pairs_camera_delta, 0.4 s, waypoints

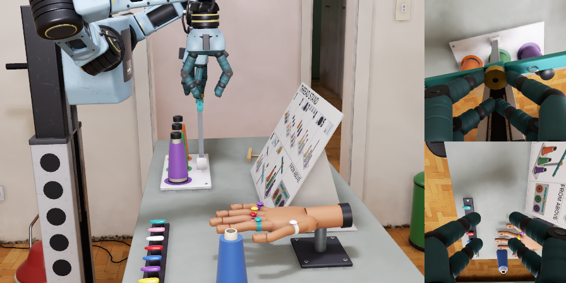R -11 -114 1156, 2 96 27, 100 -3 2, 32, tips 18 -24 131, 19 24 131, -19 24 131, -19 -24 131. L -53 -142 1512, -8 95 29, -18 27 -94, 19, tips 19 18 130, 19 -18 131, -19 -5 126, -19 5 126. Base. Camera 510, -3 -96 -27

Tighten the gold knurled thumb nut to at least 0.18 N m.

R: position x=+0 y=+0 z=+0 grip=-1 thumb thumb_x=+0 thumb_y=+0 thumb_z=+0 index index_x=+0 index_y=+1 index_z=+0 middle middle_x=+0 middle_y=+1 middle_z=+0 ring ring_x=+0 ring_y=+0 ring_z=+0 | L: position x=+0 y=-1 z=+0 rotation rx=+0.0 ry=-0.2 rz=-0.1 grip=+7 thumb thumb_x=+0 thumb_y=+5 thumb_z=+0 index index_x=+0 index_y=-5 index_z=+0 middle middle_x=+0 middle_y=-4 middle_z=+0 ring ring_x=+0 ring_y=+5 ring_z=+0 | base forward=+0 left=+0 turn_left=+0.0
